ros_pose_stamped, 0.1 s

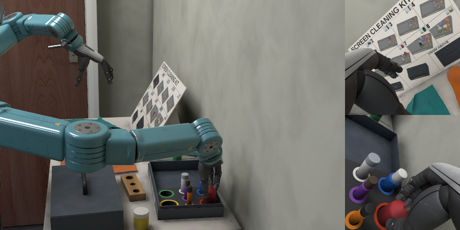R 669 -370 63, 1 -1 -100, 72 70 0, 29, tips 15 24 125, 21 68 126, 4 68 126. L 504 200 231, 0 0 -100, -100 0 0, 96, tips 15 12 123, 21 -106 124, 4 -106 125. Base. Camera 113 -1360 665, 39 86 -33, 92 -40 3
right_pose: {position: {x: 0.6694, y: -0.3699, z: 0.0635}, orientation: {x: 0.391, y: 0.921, z: -0.001, w: 0.005}}
right_gripper: {position: 0.0290}
right_thumb: {thumb_x: 0.0148, thumb_y: 0.0237, thumb_z: 0.1247}
right_index: {index_x: 0.0208, index_y: 0.0679, index_z: 0.1256}
right_middle: {middle_x: 0.0043, middle_y: 0.0675, middle_z: 0.1257}
left_pose: {position: {x: 0.5044, y: 0.2000, z: 0.2309}, orientation: {x: 0.707, y: -0.707, z: 0.000, w: 0.000}}
left_gripper: {position: 0.0960}
left_thumb: {thumb_x: 0.0152, thumb_y: 0.0120, thumb_z: 0.1231}
left_index: {index_x: 0.0212, index_y: -0.1057, index_z: 0.1242}
left_middle: {middle_x: 0.0041, middle_y: -0.1062, middle_z: 0.1253}
base: {forward: 0.0000, left: 0.0000, turn_left: 0.000}

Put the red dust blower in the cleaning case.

right_pose: {position: {x: 0.6688, y: -0.3691, z: 0.0575}, orientation: {x: 0.391, y: 0.921, z: -0.001, w: 0.004}}
right_gripper: {position: 0.0140}
right_thumb: {thumb_x: 0.0148, thumb_y: 0.0277, thumb_z: 0.1237}
right_index: {index_x: 0.0210, index_y: 0.0658, index_z: 0.1247}
right_middle: {middle_x: 0.0044, middle_y: 0.0655, middle_z: 0.1247}
left_pose: {position: {x: 0.5042, y: 0.2000, z: 0.2306}, orientation: {x: 0.707, y: -0.707, z: 0.000, w: 0.000}}
